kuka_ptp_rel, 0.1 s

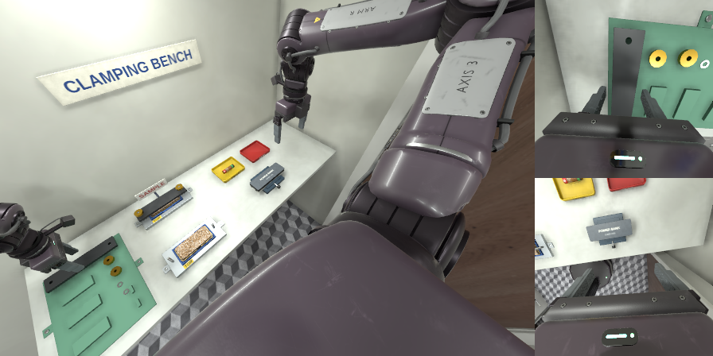R joints -18 127 8 99 -70 32 114, 440 -455 278, 0 0 -100, 0 -100 0, 110. L joints 87 18 -131 36 -60 31 -149, 643 305 45, 0 0 -100, -100 -7 0, 63. Torso joints 761. Base. Camera 113 -52 661, 46 -42 -78, -67 -74 0

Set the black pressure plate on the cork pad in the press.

R: PTP_REL {A1 0.06, A2 -0.02, A3 -0.02, A4 0.04, A5 -0.02, A6 -0.01, A7 0.01}
L: PTP_REL {A1 -0.79, A2 -0.57, A3 -0.41, A4 -1.13, A5 0.54, A6 0.47, A7 0.06}
